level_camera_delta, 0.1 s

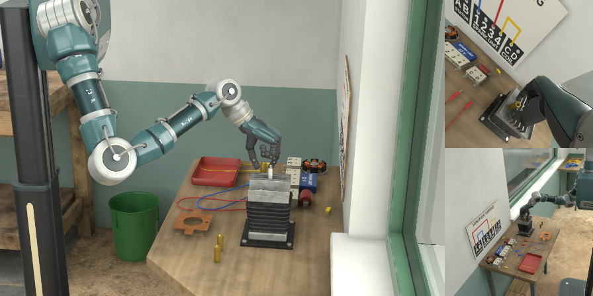R 107 647 1577, 0 100 1, 100 0 3, 10, tips 16 30 124, 15 65 125, 7 43 69, -9 41 63, -22 40 57. Base. Camera 829, 0 36 93, 100 0 0

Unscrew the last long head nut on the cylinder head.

R499500500499562500500t500500500i500500500m499499503r500500502l501499502 B500500500
